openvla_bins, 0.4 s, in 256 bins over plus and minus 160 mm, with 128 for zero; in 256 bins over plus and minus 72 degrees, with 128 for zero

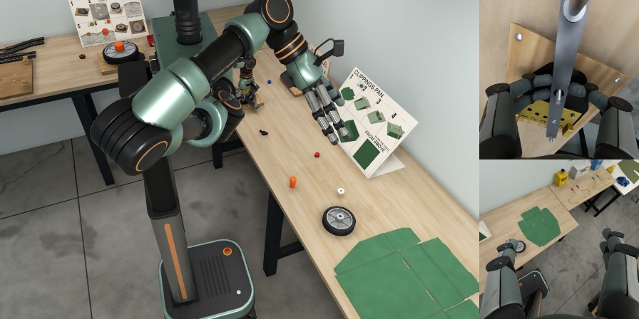R 194 -85 731, 62 72 31, -23 55 -80, 126, tips 0 -75 146, 12 74 147, -12 74 147. L 33 -308 1909, 0 65 76, -75 51 -43, 22, tips 0 21 130, 12 -17 132, -12 -20 131. Base. Camera 2032, 0 -70 -71

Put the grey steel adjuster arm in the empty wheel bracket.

128 128 128 128 128 128 255 128 128 128 128 128 128 128 128 128 128 127 127 128 128 128 82 128 133 128 128 119 128 128 123 128 128 128 128
